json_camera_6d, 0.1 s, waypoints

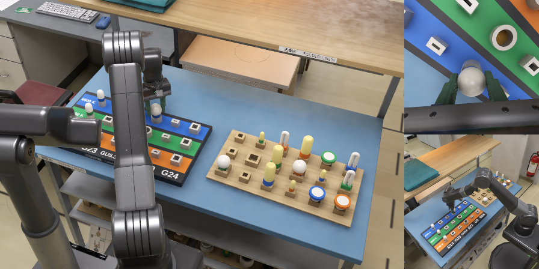R -169 -88 1588, -1 71 71, -92 28 -29, 43. Base. Camera 1997, 1 -70 -71
{"arm": {"position": [-0.169, -0.088, 1.588], "rotation": [0.400, 0.652, -0.644, -0.916, 0.277, -0.289], "gripper": 0.043}, "base": [0.000, 0.000, 0.000]}

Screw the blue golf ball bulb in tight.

{"arm": {"position": [-0.169, -0.089, 1.588], "rotation": [0.332, 0.670, -0.664, -0.943, 0.229, -0.241], "gripper": 0.059}, "base": [0.000, 0.000, 0.000]}
